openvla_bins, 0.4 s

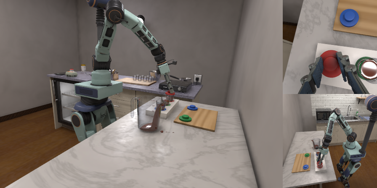R 204 -33 1095, 36 91 22, -4 25 -97, 34. Base. Camera 351, 4 -97 -25

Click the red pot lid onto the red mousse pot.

128 132 129 128 128 128 57 128 128 128
